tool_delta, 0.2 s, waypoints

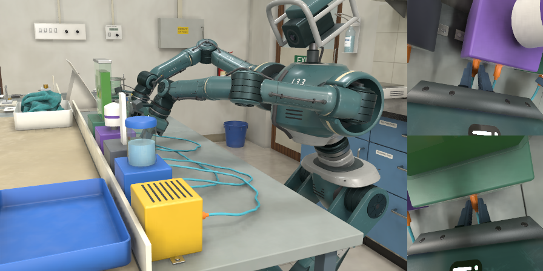R -291 341 1421, -39 91 -15, -37 -1 93, 14. L -201 340 1202, -47 88 2, -37 -21 91, 14. Base. Camera 393, 0 24 97, 100 -1 0

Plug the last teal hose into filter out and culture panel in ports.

R499499499500501500521 L498499499501500500521 B500500500
